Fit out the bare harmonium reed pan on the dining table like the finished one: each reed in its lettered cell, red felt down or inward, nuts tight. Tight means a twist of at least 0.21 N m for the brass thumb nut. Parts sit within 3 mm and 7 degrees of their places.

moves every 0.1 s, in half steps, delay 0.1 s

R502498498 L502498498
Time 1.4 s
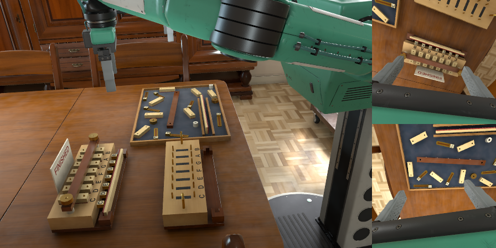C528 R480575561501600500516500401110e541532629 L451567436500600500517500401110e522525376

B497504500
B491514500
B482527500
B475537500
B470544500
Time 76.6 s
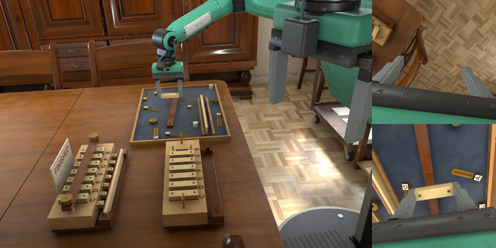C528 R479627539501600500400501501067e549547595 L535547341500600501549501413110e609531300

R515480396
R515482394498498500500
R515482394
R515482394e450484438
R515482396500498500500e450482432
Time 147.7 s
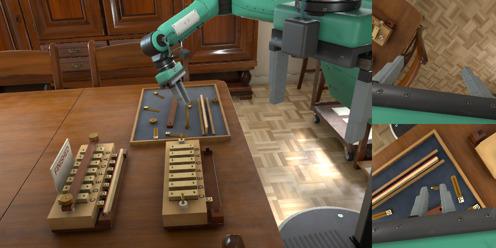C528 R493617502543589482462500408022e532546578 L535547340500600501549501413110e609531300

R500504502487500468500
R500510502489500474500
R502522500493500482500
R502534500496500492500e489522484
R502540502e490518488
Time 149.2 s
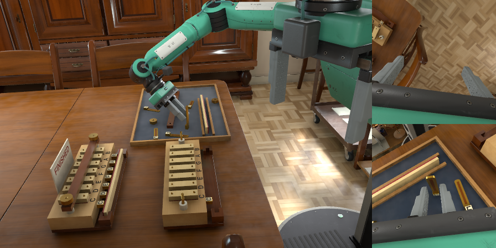C528 R493631503566570474463500407022e526560569 L535547340500600501549501413110e609531300

R502530500502498500500
R502524500
R502514500500500500500
R502508500
hold
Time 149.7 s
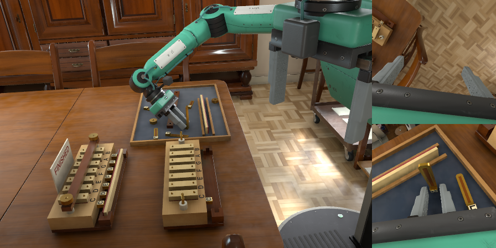C528 R493638503567570476465501406022e525563567 L535547340500600501549501413110e609531300

hold
R502500502500500500478
hold
hold
hold
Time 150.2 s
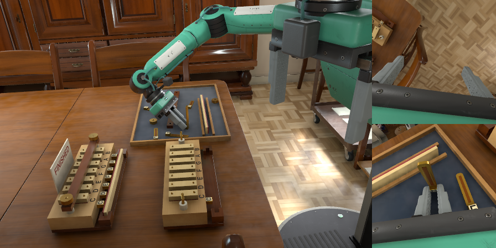C528 R493639503567570476465501406013e525563567 L535547340500600501549501413110e609531300

R502498502
R502490502502502504500
R500482502504502510500
R498482500505506518500
R498486500511510526500
R498490504513512530500e517462527 Le494500502
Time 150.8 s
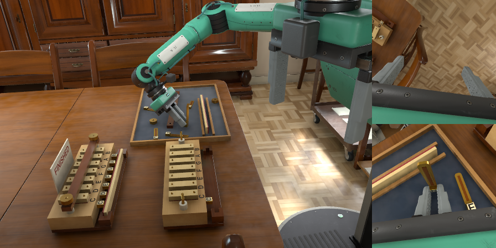C528 R492636503556579477461501408013e527558572 L535547340500600501549501413110e609531300

R496492504513512532500
R496496504515512533500
R498498504517512531500
R496496504517514531500
R496496504517512531500
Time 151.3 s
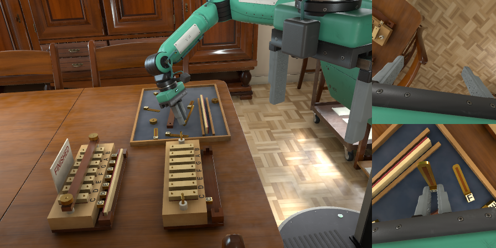C528 R491635504528595485450501414013e532549578 L535547340500600501549501413110e609532300

R496496506517512531500
R498496506519512529500
R498496506519512529500
R498494506521512529500
R498492508521512529500
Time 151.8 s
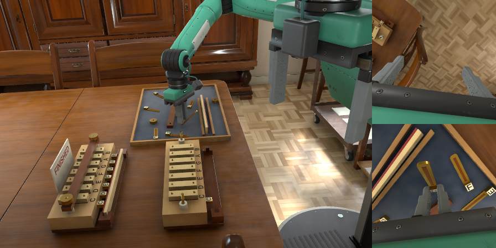C528 R490634505499600502440501420013e533543578 L535547340500600501549501413110e609532300

R498494508521512527500
R498494506523512527500e483474471
R498494508523512527500
R498490508523512527500e481504473
R500492508523514525500e479518473
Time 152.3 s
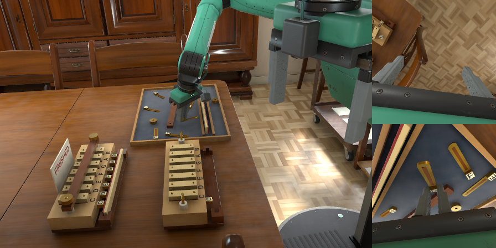C528 R488633507478595522432501427013e530538573 L535547340500600501549501413110e609532300

R502492508525512525500e475506463
R500492508525512525500
R500492508525512523500
R502492508525512521500
R504492506521510517500
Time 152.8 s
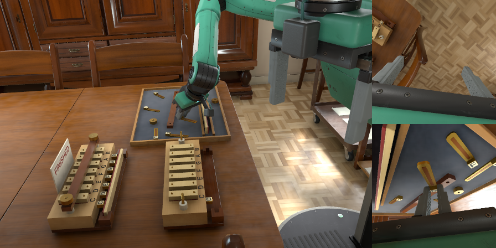C528 R488631509461578548423501436013e523540561 L535547340500600501549501413110e609532300

R502494504516508513500
R502496504510504508500
R502498504506502504500
R502498502504502502500
hold
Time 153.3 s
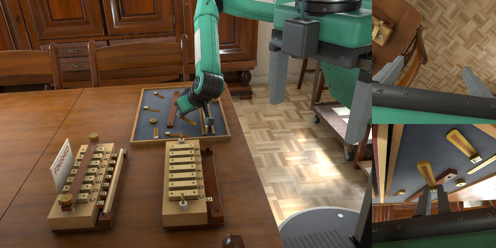C528 R488630509458570557420501440013e520540555 L535547340500600501549501413110e609532300

hold
hold
R502508504
R500518504498500500500
R500524504
R500526504498502500500
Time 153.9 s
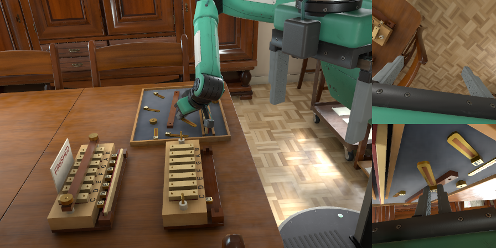C528 R488633510458571557420501440013e520542555 L535547340500600501549501413110e609532300

R500522502
R502516502
R502510502
R502506502
hold
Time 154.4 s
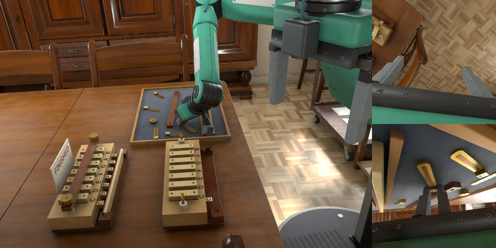C528 R488638510458571557420501441013e519545554 L535547340500600501549501413110e609532300

hold
hold
R502500500500500500510
R502500500500500500509
R500498502
hold
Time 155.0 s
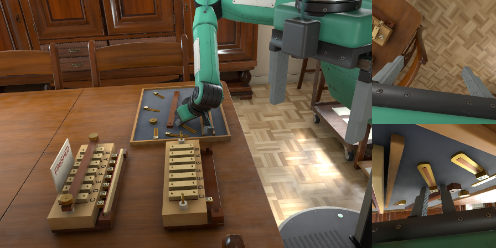C528 R488638510458571557420501441022e519545554 L535547340500600501549501413110e609532300

R502492502
R502482502
R502478502498504500500
R504484502498512498500
R504490504496520496497
